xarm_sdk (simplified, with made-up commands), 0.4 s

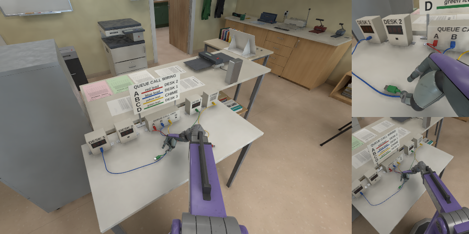R 534 -186 49, -4 69 -72, 100 -2 -7, 9, tips 16 28 122, 15 67 123, 6 36 87, -9 31 79, -18 32 70. Base. Camera 23 120 829, 60 -45 -66, -60 -80 0
arm.set_servo_cartesian([534.4, -185.6, 49.3, -174.6, -43.7, 85.3])
arm.set_gripper_position(80)
arm.move_thumb(15.6, 27.8, 121.9)
arm.move_index(15.1, 67.0, 122.8)
arm.move_middle(6.4, 36.0, 87.3)
arm.move_ring(-8.6, 31.2, 78.5)
arm.move_little(-17.9, 32.0, 70.1)
base.move(0.0, 0.0, 0.0)

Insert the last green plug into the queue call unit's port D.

arm.set_servo_cartesian([533.7, -161.3, 41.4, -175.2, -41.6, 84.7])
arm.set_gripper_position(78)
arm.move_thumb(15.7, 27.4, 121.7)
arm.move_index(15.3, 67.5, 122.6)
arm.move_middle(6.2, 36.8, 87.6)
arm.move_ring(-8.6, 30.9, 78.1)
arm.move_little(-17.7, 32.2, 70.8)
